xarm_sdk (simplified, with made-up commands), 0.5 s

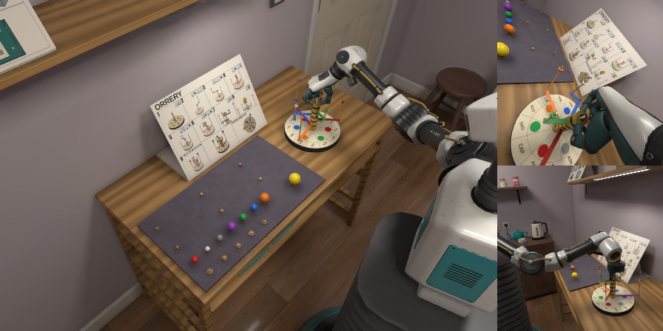R 514 -555 943, 0 0 -100, 87 49 0, 13, tips 17 27 107, 17 65 108, 7 45 63, -10 43 56, -22 42 51. Base. Camera 185 590 1902, 32 -59 -75, -88 -48 0
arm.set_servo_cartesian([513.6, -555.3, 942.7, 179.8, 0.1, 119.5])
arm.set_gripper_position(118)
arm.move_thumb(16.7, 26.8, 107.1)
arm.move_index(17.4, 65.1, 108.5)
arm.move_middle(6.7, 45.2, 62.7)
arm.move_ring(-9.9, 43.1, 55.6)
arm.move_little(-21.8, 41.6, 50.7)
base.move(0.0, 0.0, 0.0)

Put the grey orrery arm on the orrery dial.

arm.set_servo_cartesian([513.4, -555.4, 942.7, 179.8, 0.2, 119.5])
arm.set_gripper_position(196)
arm.move_thumb(16.2, 20.1, 107.3)
arm.move_index(16.2, 73.0, 107.9)
arm.move_middle(6.7, 44.2, 65.7)
arm.move_ring(-9.9, 42.1, 57.6)
arm.move_little(-21.7, 40.6, 51.7)
base.move(-0.2, -0.2, 0.0)
